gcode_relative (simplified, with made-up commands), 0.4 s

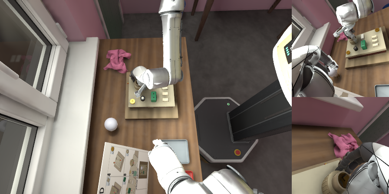R 631 -95 89, 0 0 -100, 58 -82 0, 47, tips 13 18 134, 26 83 135, 7 81 135, -12 47 60. L 533 269 288, 0 0 -100, -50 86 0, 74, tips 9 10 133, 16 -112 134, 6 -47 80, -11 -43 71. Base. Camera 578 290 871, 2 -37 -93, -100 0 -3

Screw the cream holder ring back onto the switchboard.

T1 G91 G1 X0.1 Y0.2 Z0.2 A0.0 B0.0 C0.0 S60.0
T1 M100 (thumb) -1.3 -7.6 0.1
T1 M100 (index) 0.0 8.1 0.0
T1 M100 (middle) 0.0 9.0 0.1
T1 M100 (ring) -0.5 -0.4 3.9
